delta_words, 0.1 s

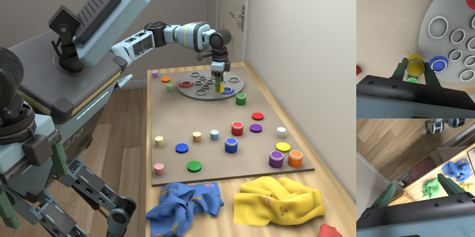R -254 359 366, 0 100 0, 32 0 95, 110. L 145 593 1200, -1 100 -1, 32 1 95, 43. Base. Camera 1484, -3 53 85, 100 6 0

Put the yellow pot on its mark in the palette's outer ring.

R right 0 L right 7 away 55 tipaway 0 close 10 B500500500
